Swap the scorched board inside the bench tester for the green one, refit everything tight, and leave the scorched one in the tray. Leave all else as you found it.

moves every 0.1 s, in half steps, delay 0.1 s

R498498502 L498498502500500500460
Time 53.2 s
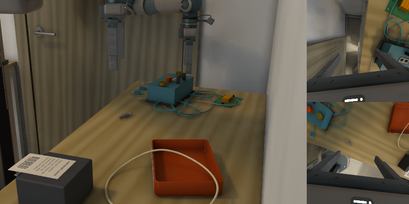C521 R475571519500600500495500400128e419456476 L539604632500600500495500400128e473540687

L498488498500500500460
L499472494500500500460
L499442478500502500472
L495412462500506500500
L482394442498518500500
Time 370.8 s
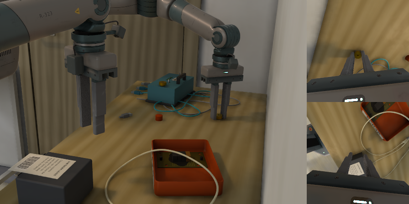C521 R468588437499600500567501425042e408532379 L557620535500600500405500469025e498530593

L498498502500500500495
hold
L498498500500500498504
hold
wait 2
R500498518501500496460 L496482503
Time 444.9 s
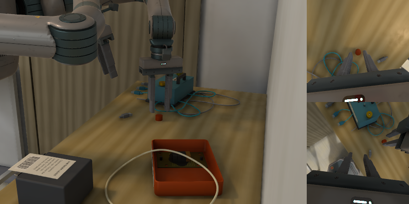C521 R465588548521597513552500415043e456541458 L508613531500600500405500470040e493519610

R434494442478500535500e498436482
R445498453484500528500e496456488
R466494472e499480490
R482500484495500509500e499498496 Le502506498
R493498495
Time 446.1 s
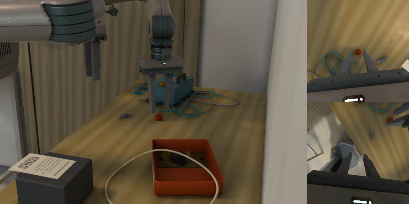C521 R454588538500600500552500415043e455530454 L508613531500600500405500470040e493518610

hold
hold
L498512498
L498526498
L498536498
L498536498
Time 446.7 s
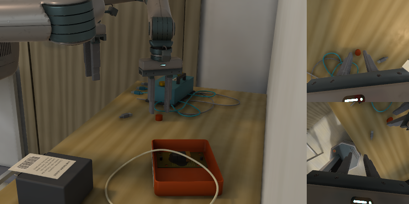C521 R454588538500600500552500415043e455529454 L507615531499600500405500470040e493519610

L498524498
hold
hold
L496498499500500498460
hold
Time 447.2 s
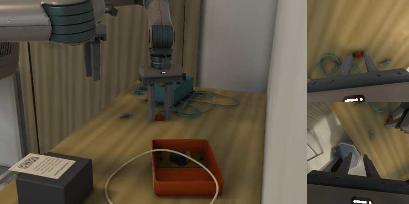C521 R454588538500600500552500415043e455529454 L508620531499600500405500470040e494522609

L498498500
hold
hold
hold
L498484500
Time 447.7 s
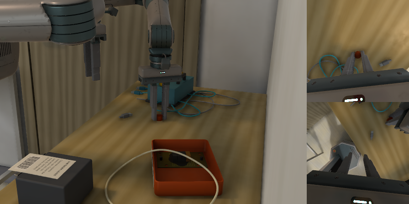C521 R454588538500600500552500415043e455530454 L508620531500600500405500470023e494522609

L499468504
L503446526
L509430551
L514420577e467464573
L516418593
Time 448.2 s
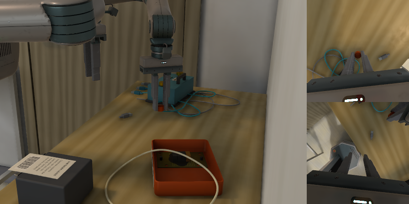C521 R454588538500600500552500415043e455530454 L509611536500600500405500470023e492519614

L519418598
L519420600
L520430604
L520444608e450496581
L523468612e451502575
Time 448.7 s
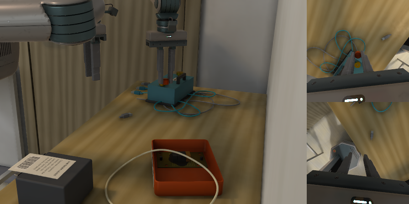C521 R454588538500600500552500415043e455530454 L513595557500600499405500470023e482513633

L523488610
L518502590
L512506563
L504506534
L500502514
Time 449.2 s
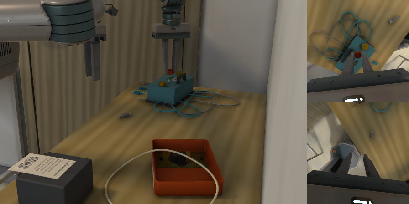C521 R454588538500600500552500415043e455530454 L518593577500600499405500470023e473515648

hold
hold
hold
L497502504
L495508509
L493516511
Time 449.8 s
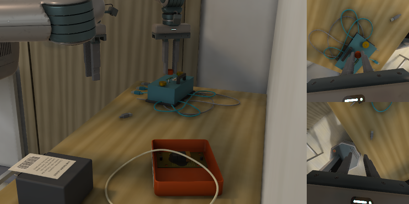C521 R454588538500600500552500415043e455530454 L518594578500600500405500470023e472516649

L493522511
L495524509
L497520504
L496518501
L498514498
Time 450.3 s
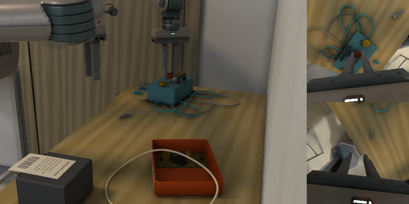C521 R454588538500600500552500415043e455530454 L517598580500600500405500470023e471519651

L498514498
L498510498
L498506498
hold
hold
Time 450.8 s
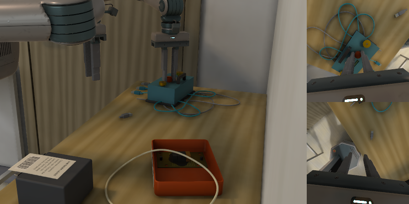C521 R454588538500600500552500415043e455530454 L517601580500600500405500470023e471520651

L498506498
L498510498
L498516500
L498520498
L498524498
L498530498
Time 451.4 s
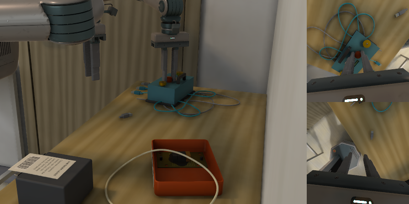C521 R453588538500600500552500415043e455530454 L517602580500600500405500470023e471520650

hold
hold
hold
L498520500
L498510498
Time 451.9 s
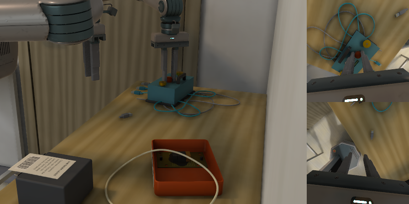C521 R453588538500600500552500415043e455530454 L517602580501600500405501470023e472520650

L498500498
L498492498e500492498
L498490498
hold
hold
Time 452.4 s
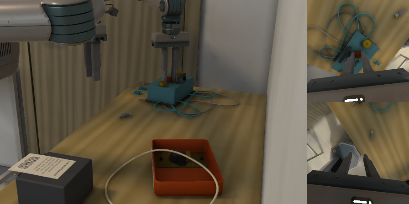C521 R454588538500600500552500415043e455530454 L517601580499600500405500470023e471520650

hold
L498496498
L498498498500500500513
L498500498
hold
hold
